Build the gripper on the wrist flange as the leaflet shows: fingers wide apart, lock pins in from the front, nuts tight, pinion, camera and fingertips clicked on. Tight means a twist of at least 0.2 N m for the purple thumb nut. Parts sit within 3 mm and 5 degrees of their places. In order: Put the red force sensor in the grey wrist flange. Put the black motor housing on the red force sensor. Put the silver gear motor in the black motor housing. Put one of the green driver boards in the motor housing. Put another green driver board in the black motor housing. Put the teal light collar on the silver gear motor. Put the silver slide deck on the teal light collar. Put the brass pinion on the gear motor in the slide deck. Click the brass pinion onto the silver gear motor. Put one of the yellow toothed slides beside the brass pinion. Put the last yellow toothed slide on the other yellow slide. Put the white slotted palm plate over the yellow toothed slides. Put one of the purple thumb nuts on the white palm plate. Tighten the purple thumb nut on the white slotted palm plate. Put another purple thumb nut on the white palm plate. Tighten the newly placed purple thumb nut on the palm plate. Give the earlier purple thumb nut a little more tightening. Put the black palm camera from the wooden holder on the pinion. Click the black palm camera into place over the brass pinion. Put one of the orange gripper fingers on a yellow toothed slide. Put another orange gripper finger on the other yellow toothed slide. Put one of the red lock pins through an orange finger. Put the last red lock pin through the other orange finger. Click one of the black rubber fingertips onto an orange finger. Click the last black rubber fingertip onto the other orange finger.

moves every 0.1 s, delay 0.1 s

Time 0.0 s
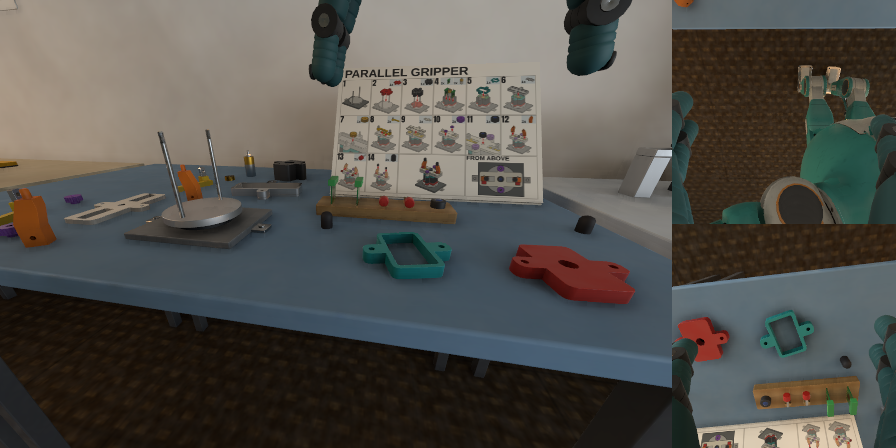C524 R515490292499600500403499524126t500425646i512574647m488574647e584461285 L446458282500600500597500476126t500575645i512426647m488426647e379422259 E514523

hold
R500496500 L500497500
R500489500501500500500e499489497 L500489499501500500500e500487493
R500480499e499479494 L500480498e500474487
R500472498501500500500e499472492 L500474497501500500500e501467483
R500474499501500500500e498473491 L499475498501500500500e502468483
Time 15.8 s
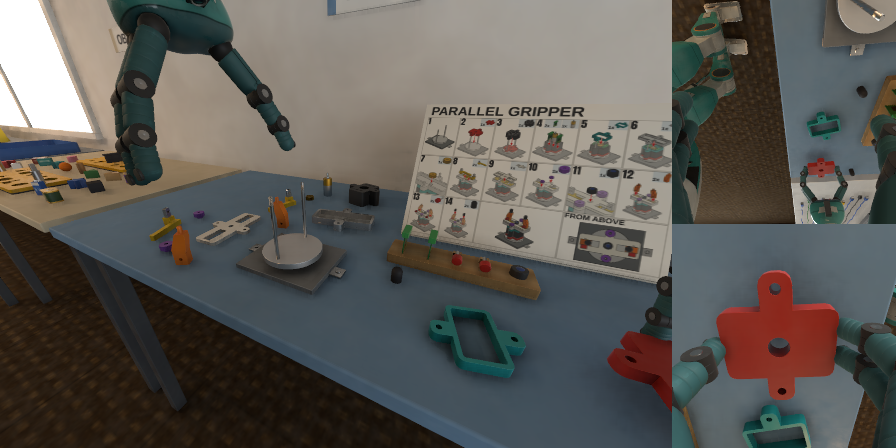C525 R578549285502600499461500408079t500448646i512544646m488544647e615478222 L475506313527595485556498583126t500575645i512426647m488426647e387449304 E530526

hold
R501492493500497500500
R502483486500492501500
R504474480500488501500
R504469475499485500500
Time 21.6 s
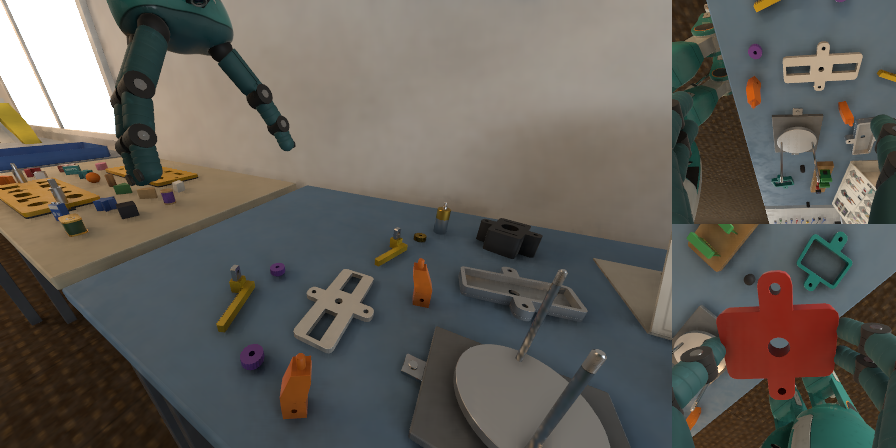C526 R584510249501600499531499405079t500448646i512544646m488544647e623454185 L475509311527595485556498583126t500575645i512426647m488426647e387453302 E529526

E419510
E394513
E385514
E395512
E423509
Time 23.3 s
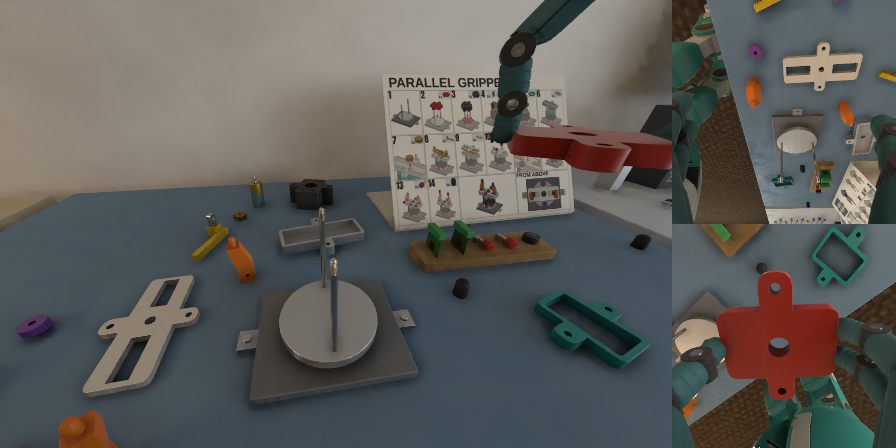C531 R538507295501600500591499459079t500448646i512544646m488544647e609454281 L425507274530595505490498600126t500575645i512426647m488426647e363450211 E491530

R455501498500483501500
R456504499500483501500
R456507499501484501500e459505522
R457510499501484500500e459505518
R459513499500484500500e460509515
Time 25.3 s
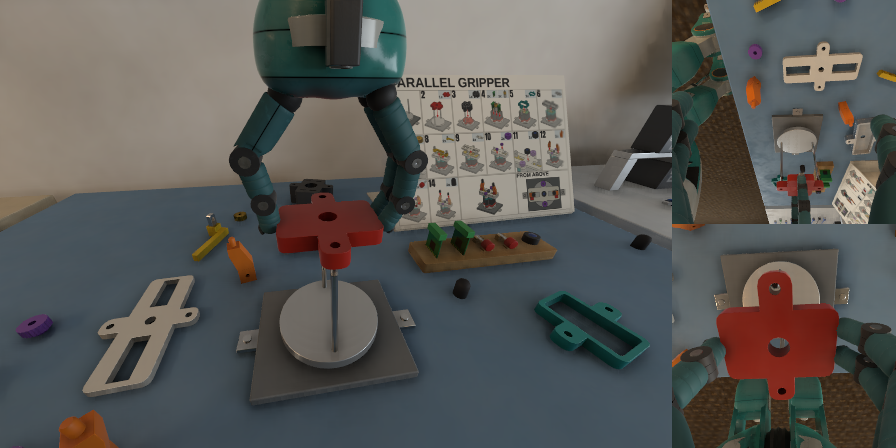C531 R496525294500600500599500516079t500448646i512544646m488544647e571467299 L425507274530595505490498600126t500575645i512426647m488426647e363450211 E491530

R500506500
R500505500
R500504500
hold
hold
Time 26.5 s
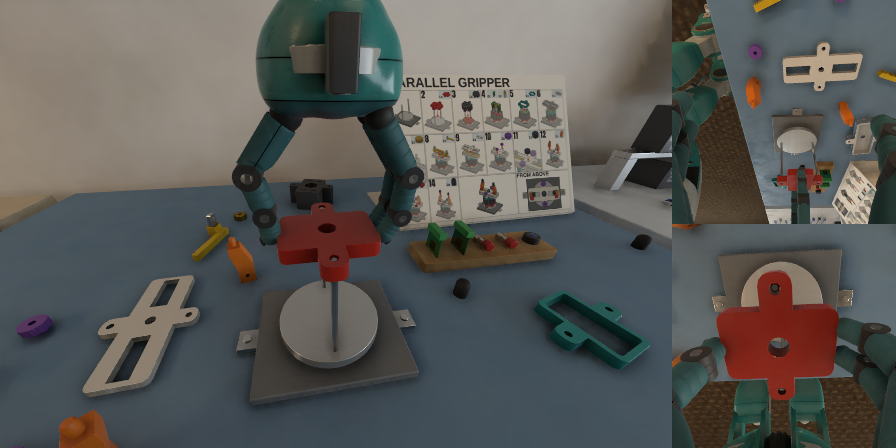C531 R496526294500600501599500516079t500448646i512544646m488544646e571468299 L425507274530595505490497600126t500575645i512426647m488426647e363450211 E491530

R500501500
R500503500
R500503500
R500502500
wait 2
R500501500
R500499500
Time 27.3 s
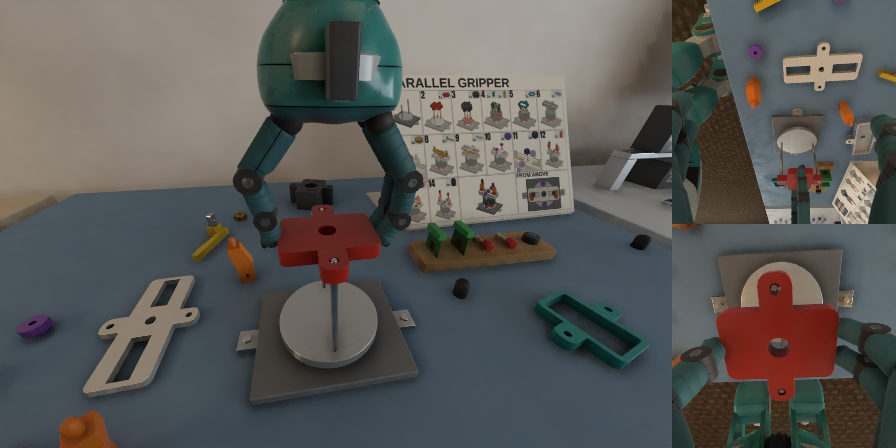C530 R496527294500600501599500516079t500448646i512544646m488544646e571468299 L425507274530595505490498600126t500575645i512426647m488426647e363450211 E491530

R500498500
R500497500
hold
R500498500
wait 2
R500502501
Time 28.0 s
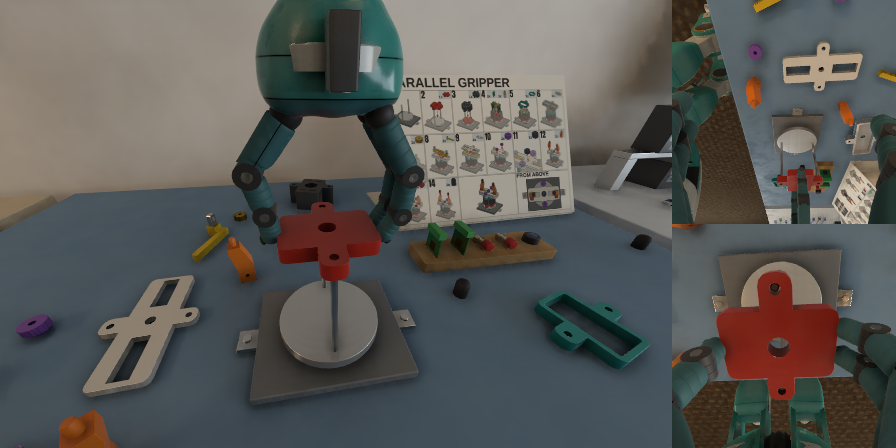C531 R496526294500600501599500516079t500448646i512544646m488544646e571468299 L425507274530595505490497600126t500575645i512426647m488426647e363450211 E491530

R500504501501500501500
R500504500
hold
R500501500
hold
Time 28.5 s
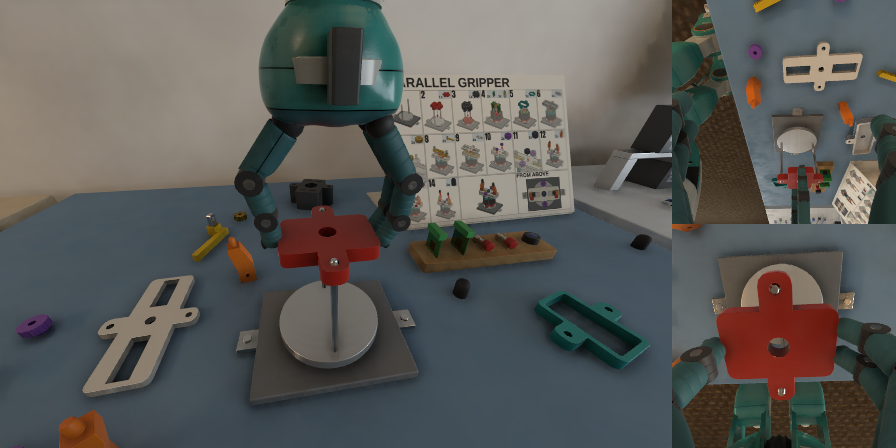C531 R496528294499600502599501516079t500448646i512544646m488544646e572469299 L425507274530595505490497600126t500575645i512426647m488426647e363450211 E491530

hold
hold
R500509500
R500519500
R500524500
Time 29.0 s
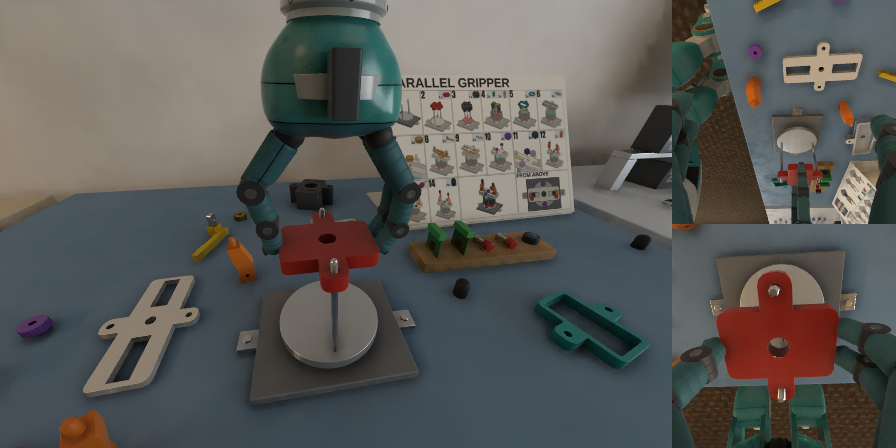C531 R496532294499600502599501516079t500448646i512544646m488544646e572471299 L425507274530595505490498600126t500575645i512426647m488426647e363450211 E491530

R500525500
R500527500
R500527500
R500524500
R500520500
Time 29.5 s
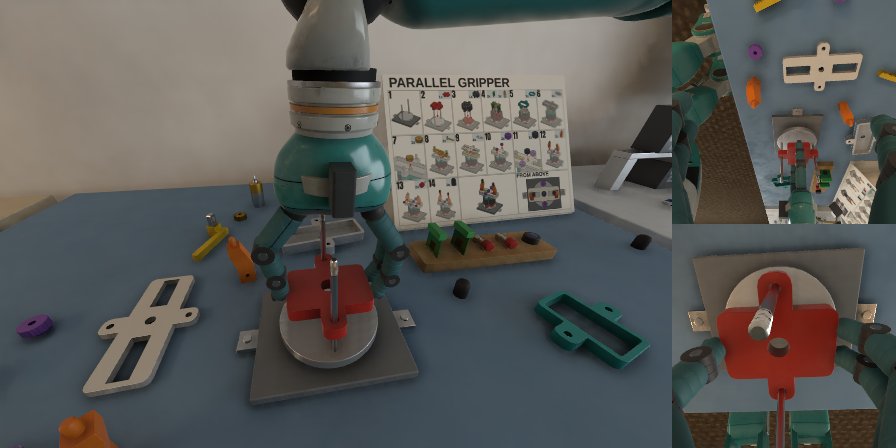C531 R496545294499600501599501516079t500448646i512544646m488544646e571478298 L425507274530595505490498600126t500575645i512426647m488426647e363450211 E491530

R500514500
R500510500
R500505500
hold
hold
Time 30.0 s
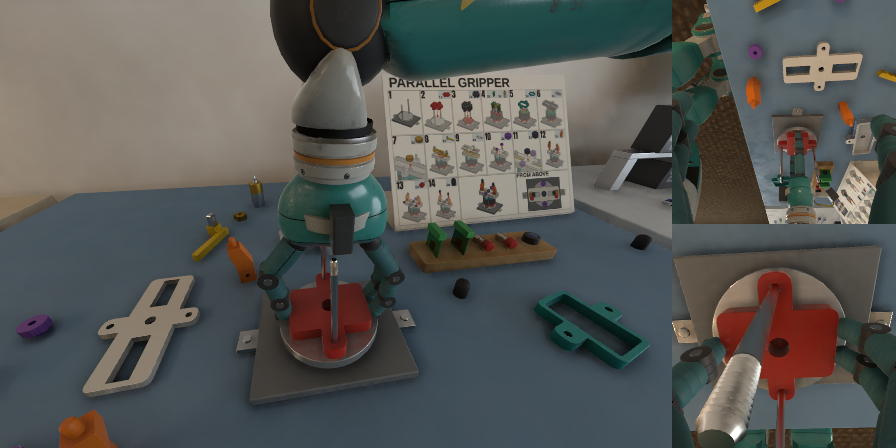C531 R496551294499600502599501516081t500447645i512545646m488545646e571482297 L425507274530595505490498600126t500575645i512426647m488426647e363450211 E491530

R500501500t500510501i500493500m500493500
Rt500503500i500498500m500498500
Rt500499500i500501500m500501500
Rt500498500i500502500m500502500
Rt500497500i500503500m500503500
Rt500497500i500503500m500503500
Rm500503500
Rt500501500i500503500m500504500
Rt500503500i500503500
hold
R500499500t500503500
R500494500
R500489500
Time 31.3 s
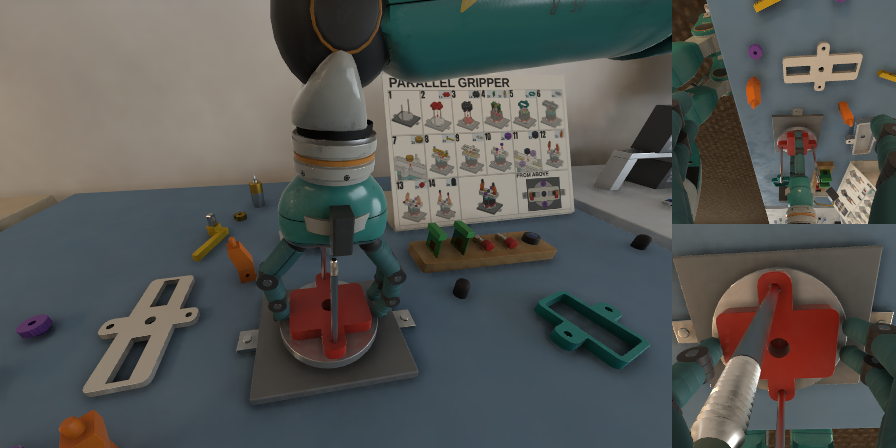C531 R496551294499600502599501516087t500446645i512551647m488550646e571482297 L425507274530595505490498600126t500575645i512426647m488426647e363450211 E491530

R500483500
R500477500499500499500
R500470500
R500466500
R500463500499500500500
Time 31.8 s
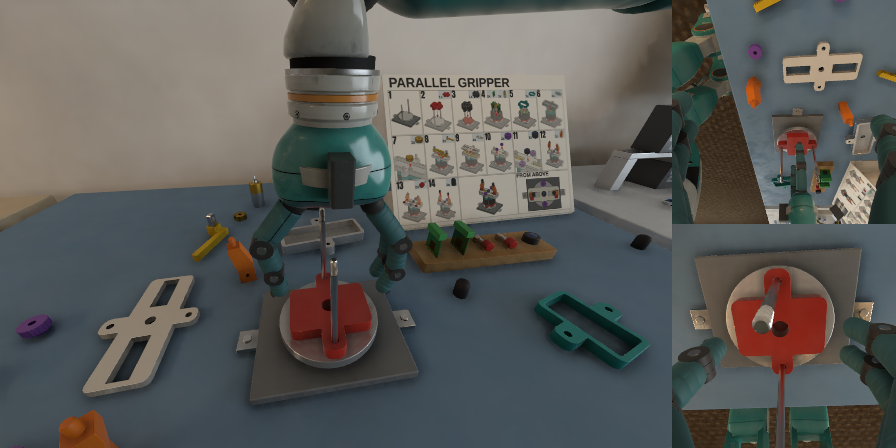C531 R496539294500600501599500516086t500448646i512551647m488551646e571474298 L425507274530595505490498600126t500575645i512426647m488426647e363450211 E491530

R500462500
R500467500
R500474500
R500486499
hold
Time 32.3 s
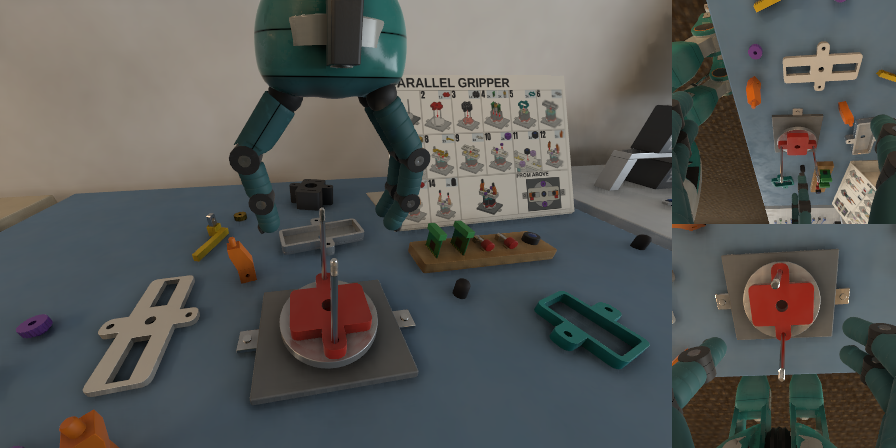C531 R496521294500600500599500516086t500448646i512551647m488551646e571466299 L425507274530595505490498600126t500575645i512426647m488426647e363450211 E491530

R500500500
hold
R501499500500499500500t500496500i500504500m500504500
R507493500500497500500t500491500i500509500m500509500
R515485500500495500500t500492500m500509500
R525479500500493500500
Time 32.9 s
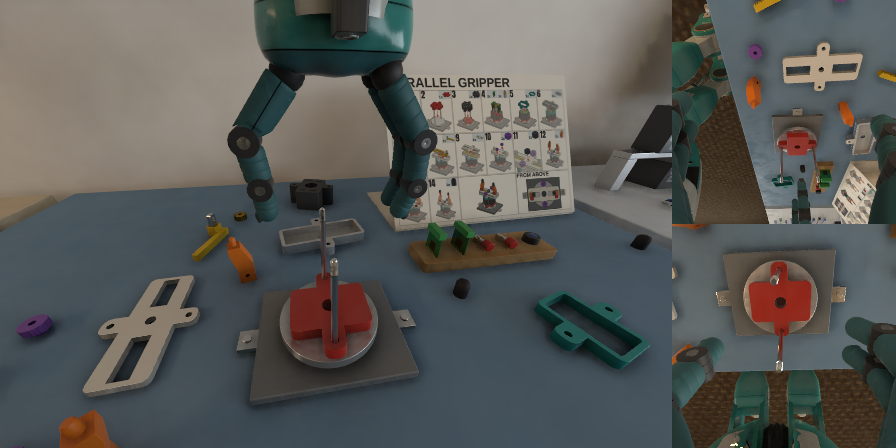C531 R498519294500600500598500519097t500442646i512556647m488556647e575464298 L425507274530595505490498600126t500575645i512426647m488426647e363450211 E491530

R534477500500491500500e533483490
R540480501499490500500
R542485500499489499500i500501500
R543490500500489499500
R544493500500490500500
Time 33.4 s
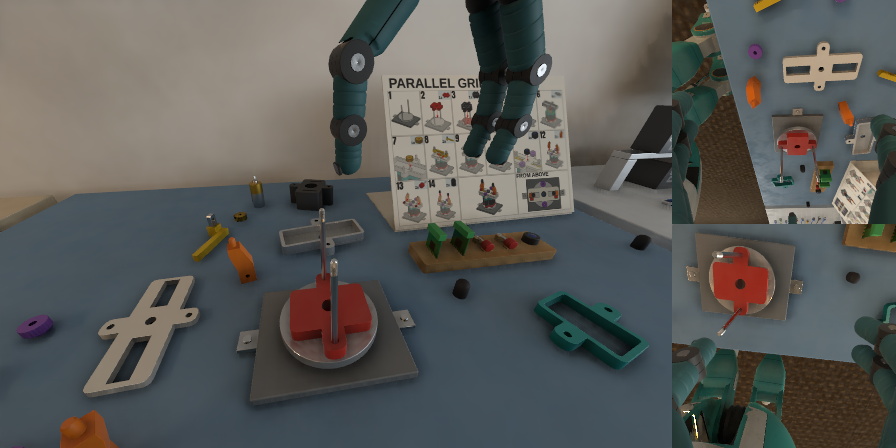C530 R518509294500600500593500536103t500439646i512560647m488560647e595458290 L425507274530595505490498600126t500575645i512426647m488426647e363450211 E491530

R545496500500490500500
R544499500500490499500
R541500500499491499500
R536500501499492499500
R528500501500493499500
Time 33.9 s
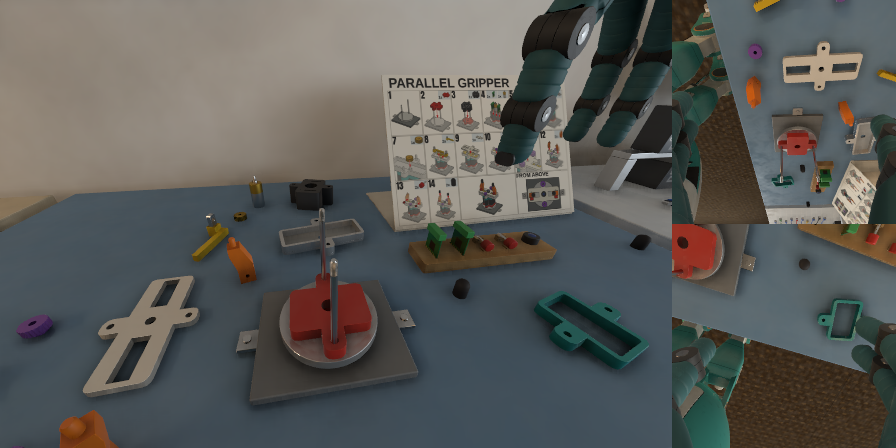C531 R542507294500600499585501553104t500439646i512560647m488560647e616455275 L425507274530595505490497600126t500575645i512426647m488426647e363450211 E491530

R520500500500495500500
R510500500
R503500500
R500500500500500499500
hold
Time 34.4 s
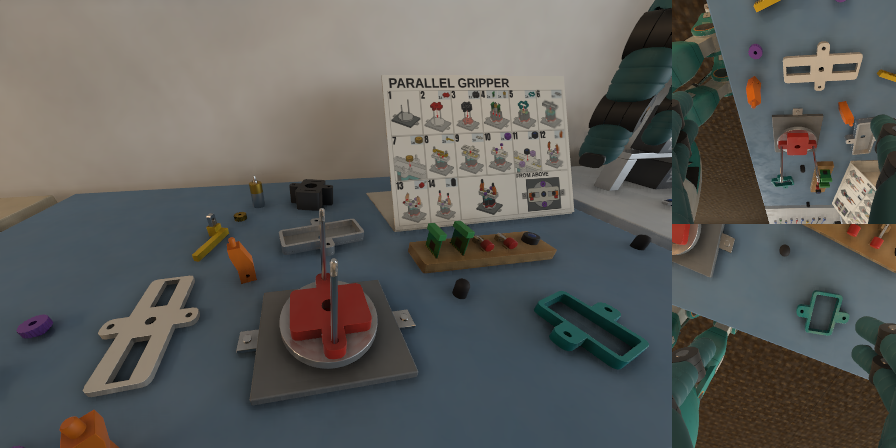C530 R549508294500600499582501558104t500439646i512560647m488560647e620454270 L425507274530595505490498600126t500575645i512426647m488426647e363450211 E491530

hold
B500500501
B503503509
B509508525
B515513541
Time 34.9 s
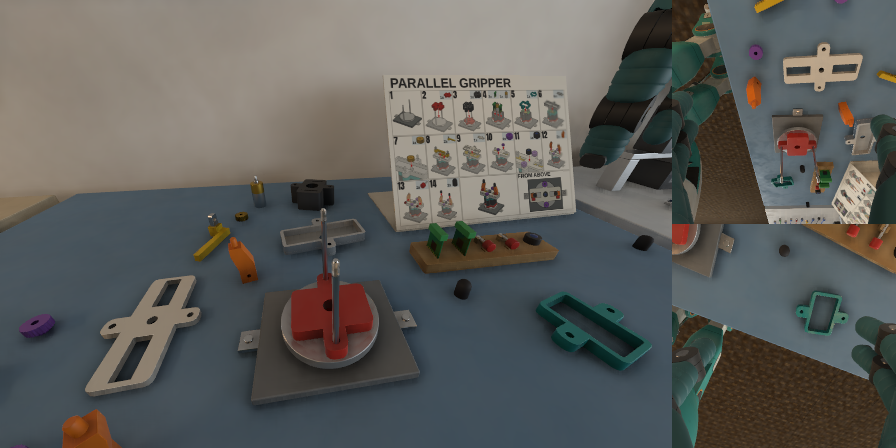C530 R547507295500600499581500559104t500439646i512560647m488560647e616454275 L424507273530595506489497599126t500575645i512426647m488426647e361450208 E491530

B519517554
B522520563
B523522566
B521521562
B518518554
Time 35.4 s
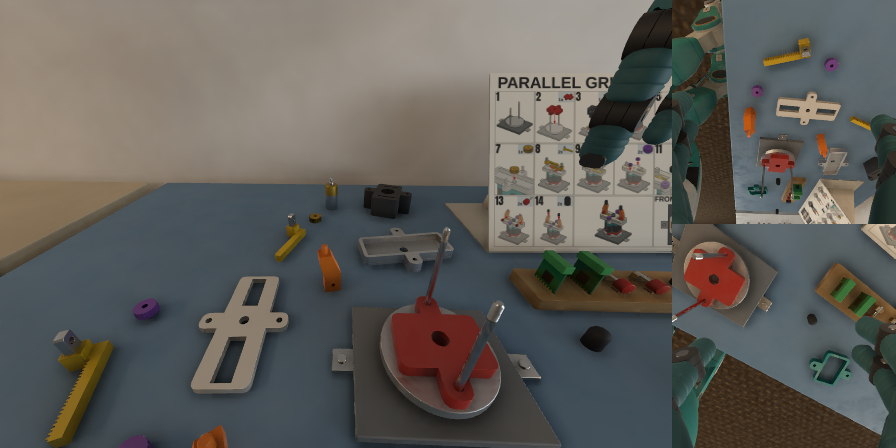C531 R544509300500600499579500562104t500439646i512560647m488560647e613456284 L422509274530595507485497599126t500575645i512426647m488426647e362452205 E491530

B514513541
B509507525
B503502509
hold
hold
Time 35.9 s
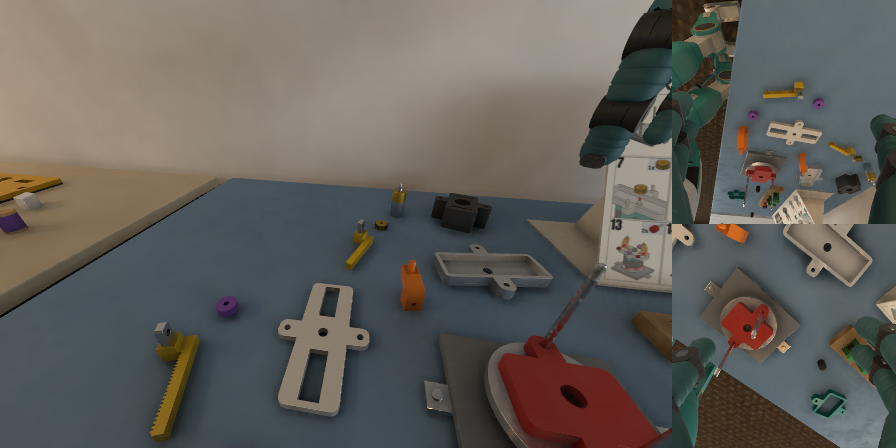C530 R553507295501600499582500558104t500439646i512560647m488560647e624454271 L430506275530595505490498600126t500575645i512426647m488426647e368450212 E491530

hold
hold
hold
hold
hold
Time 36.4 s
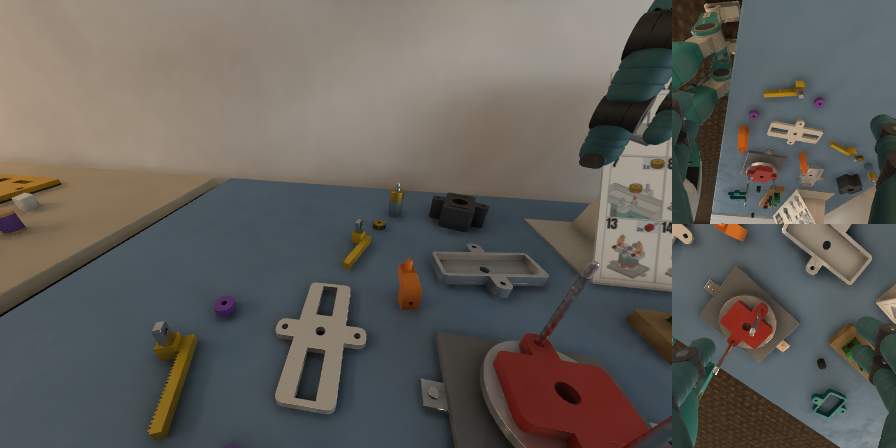C530 R553507295500600499582500558104t500439646i512560647m488560647e623454271 L429506275530595505490498600126t500575645i512426647m488426647e367450212 E491530

R501505510500498500500
R503510523500496500500
R504515534500493500500
R505518542500492500500
R506521545500491500500
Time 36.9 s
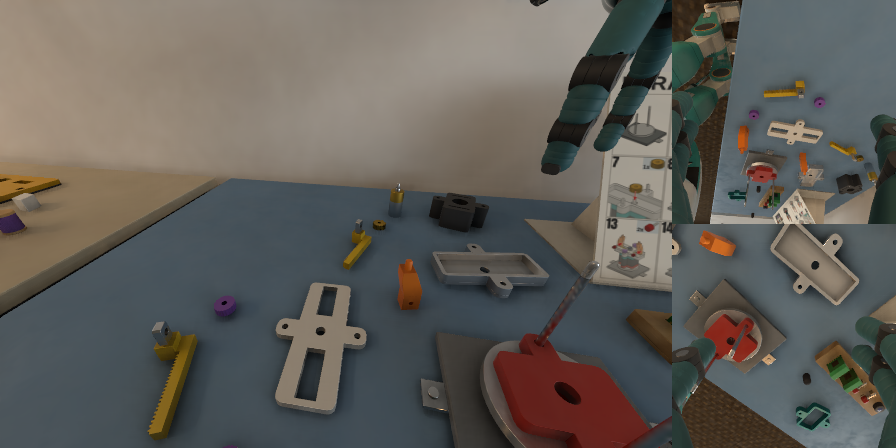C530 R554513308500600498576501565104t500439646i512560647m488560647e621459275 L429506275530595505490498600126t500575645i512426647m488426647e367450212 E491530

R506520546501491500500
R506520546501491500500
R505520546501491500500
R505520546501491500500
R505520546501491500500
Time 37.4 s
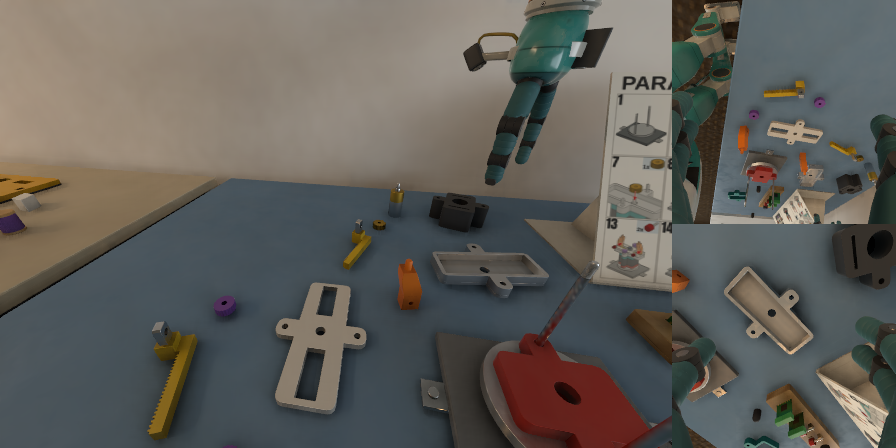C530 R557524333500600498564502577104t500439646i512560647m488560647e612467283 L429506275530595505490497600126t500575645i512426647m488426647e367450212 E491530

R506520546502491500500
R506519545502491500500
R505518542501492500500
R504516537501493499500
R503512529501494499500
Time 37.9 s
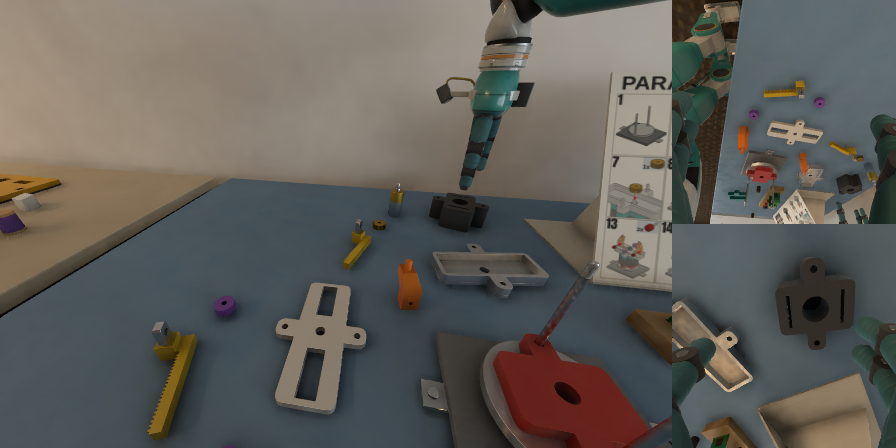C530 R560535356500600498551502586104t500439646i512560647m488560647e597473292 L429506275530595505490498600126t500575645i512426647m488426647e367450212 E491530

R502508521501496500500
R501504512502498500500
hold
hold
R500500500500500500500
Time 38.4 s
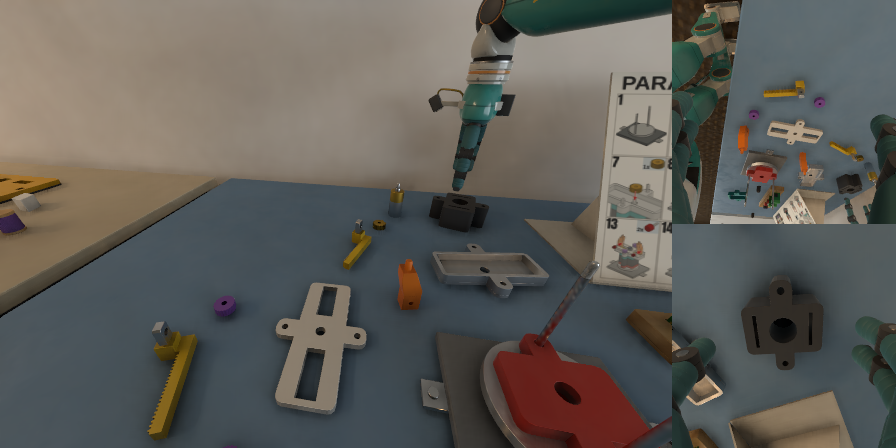C530 R560537362500600499548501588104t500439646i512560647m488560647e592474294 L429506275530595505490497600126t500575645i512426647m488426647e367450212 E491530

hold
hold
R502508498
R504516496
R505523496500499500500
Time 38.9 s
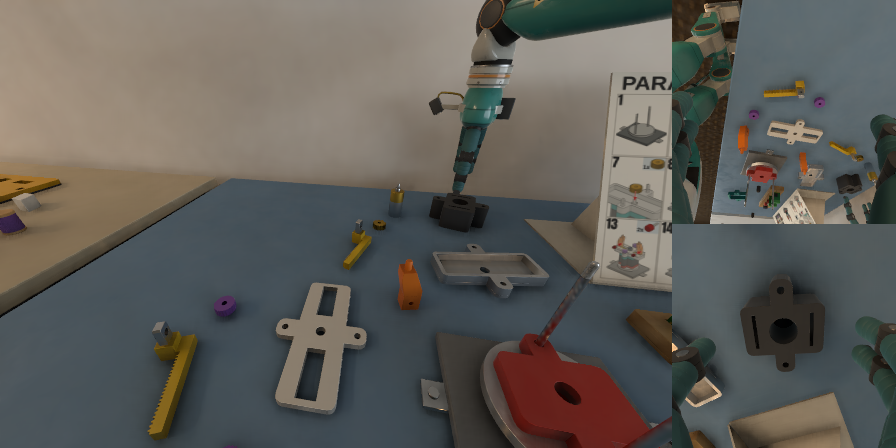C530 R561541361500600499548501588104t500439646i512560647m488560647e593476294 L429506275530595505490498600126t500575645i512426647m488426647e367450212 E491530

R504524497
R503523498
R502518499
R501514499
R500510499
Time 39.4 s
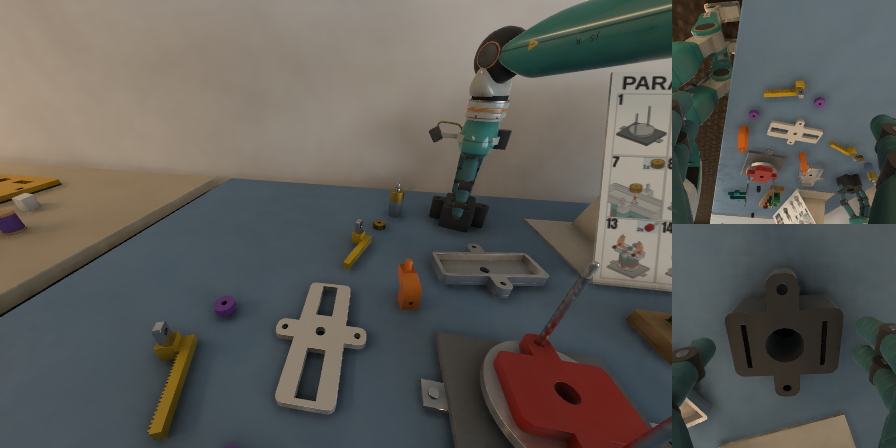C530 R562551360500600499547501588104t500439646i512560647m488560647e593481293 L429506275530595505490498600126t500575645i512426647m488426647e367450212 E491530

R500505500
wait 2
Rt500504500i500496500m500496500
Rt500512500i500488500m500488500
Ri500488500m500488500
Rt500508500i500488500m500488500
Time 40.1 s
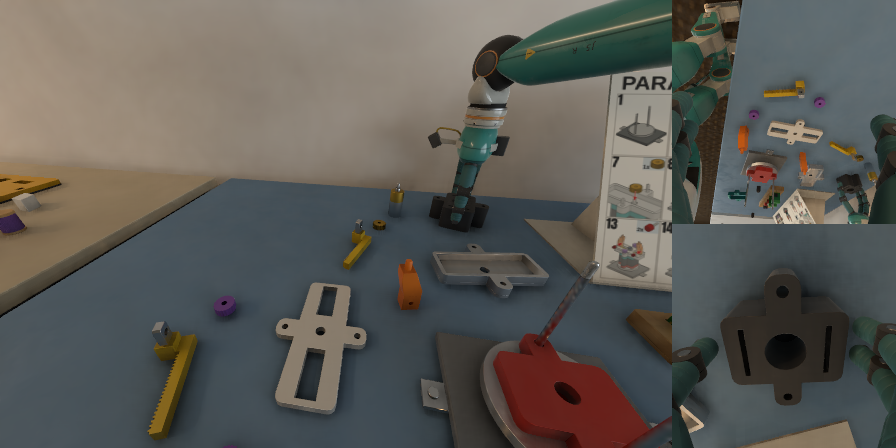C530 R562553360500600499547501588089t500446646i512553647m488553647e593482293 L429506275530595505490498600126t500575645i512426647m488426647e367450212 E491530

Rt500505500i500488500m500488500
Rt500495500i500499500m500499500
Rt500502501i500497500m500496500
Rt500511501i500494500m500493500
Rt500513501i500489500m500489500
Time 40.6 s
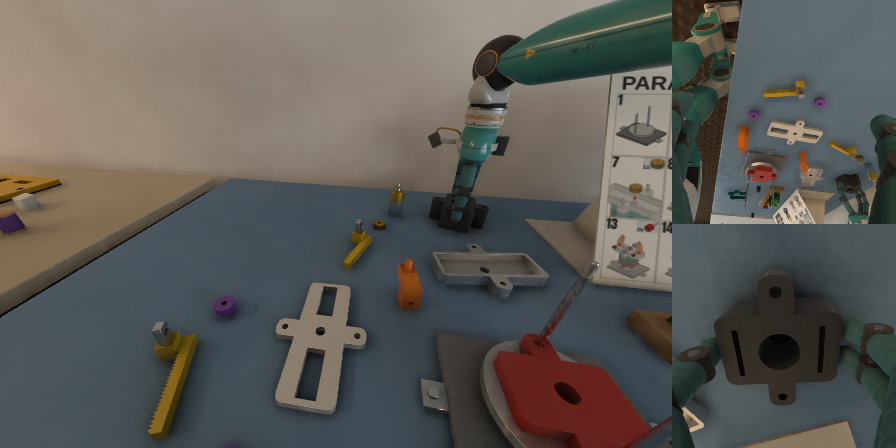C530 R562553360500600499547501588081t500447646i512546647m488546647e593482293 L429506275530595505490498600126t500575645i512426647m488426647e367450212 E491530

Rt500516499i500484499m500484499
Rt500517499
R500499500
R500496500t500517499
R500492500
R500488500
R500485500
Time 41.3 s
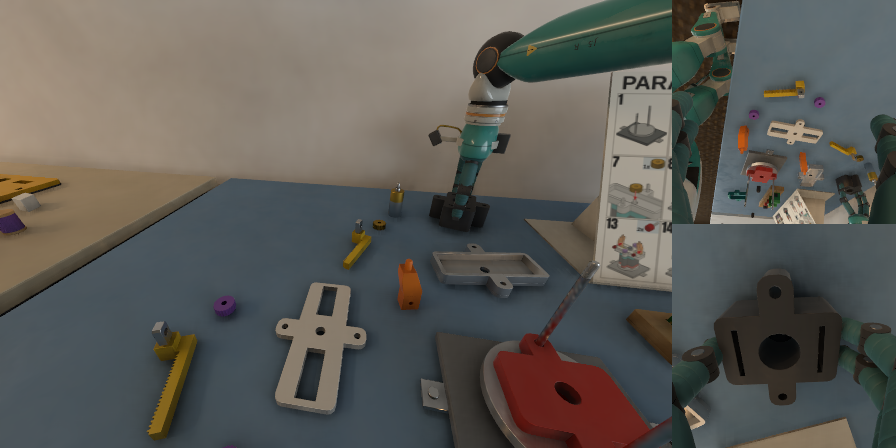C530 R562550360500600499547501588078t500449646i512544647m488544647e593480293 L429506275530595505490498600126t500575645i512426647m488426647e367450212 E491530

R500482500
R500486500
R499492500
R500496500
hold
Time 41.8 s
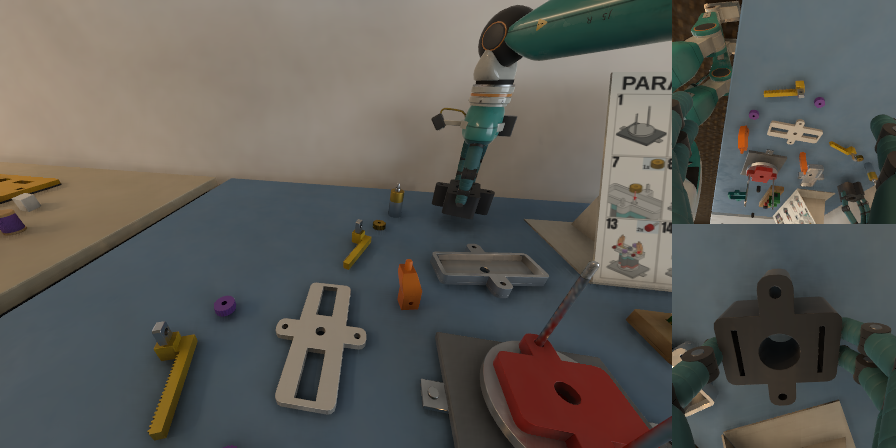C530 R562544360500600499547501588078t500449646i512544647m488544647e594477293 L429506275530595505490498600126t500575645i512426647m488426647e367450212 E491530

hold
hold
R498494490500502500500
R496488478500504500500
R495481467500507500500
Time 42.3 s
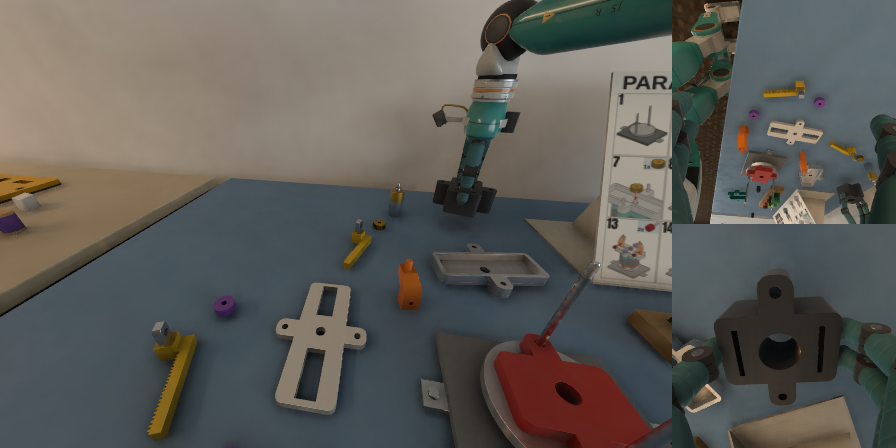C530 R562541356500600499549500587078t500449646i512544647m488544647e599476291 L429506275530595505490498600126t500575645i512426647m488426647e367450212 E491530

R493477459500509501500
R492474456499509501500
R492475456499509500500
R492475456499509500500
R492475456499509500500e518482486
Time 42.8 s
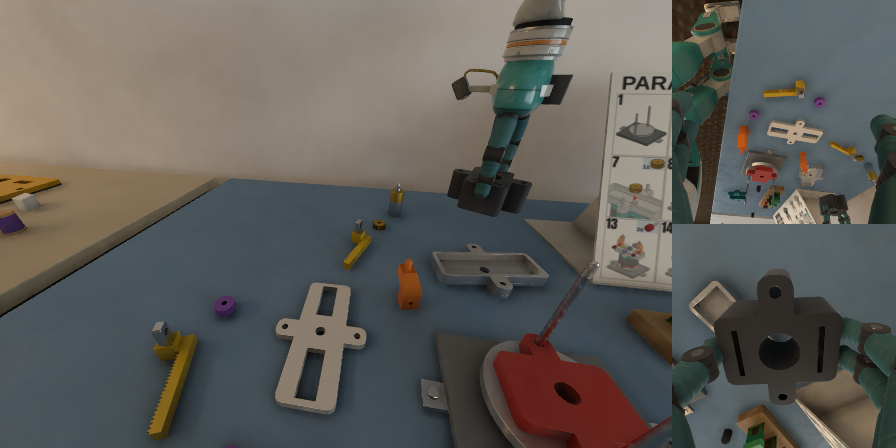C530 R558528333500600500563500577078t500449646i512544647m488544647e614469282 L429506275530595505490498600126t500575645i512426647m488426647e367450212 E491530

R492474456499509501500
R492474456499509501500
R492474456499509500500
R492475457499509500500
R493476461499508500500
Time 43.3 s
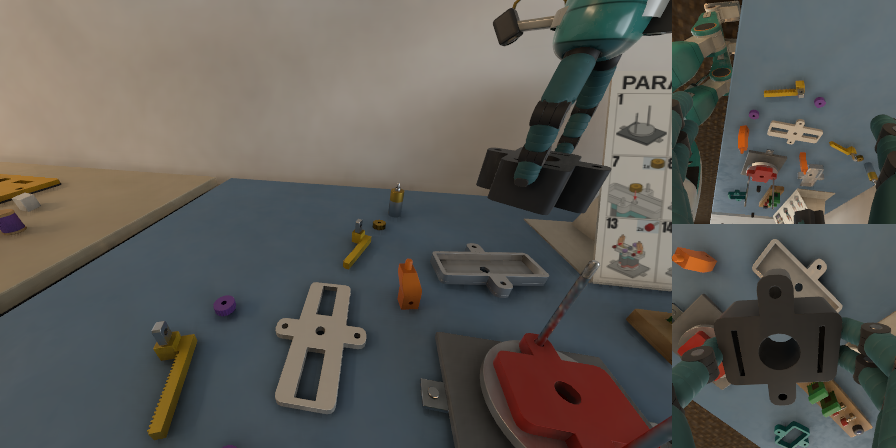C530 R554515309500600500575500566078t500449646i512544647m488544647e621460275 L429506275530595505490498600126t500575645i512426647m488426647e367450212 E491530

R493479465499508500500
R494483472499506501500
R496488480499504501500
R498494490499502500500
hold
